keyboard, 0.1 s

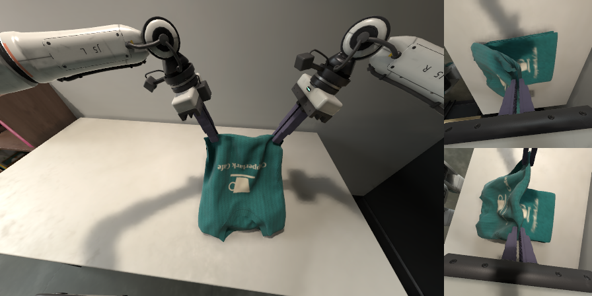R 167 290 343, -35 93 5, 2 -5 100, 6. L -24 291 348, 35 94 3, 3 -4 100, 7. Base. Camera 575, 0 70 71, 100 0 0

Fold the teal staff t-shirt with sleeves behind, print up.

R> d1 f10 w12 l1 L> f10 w12 j1
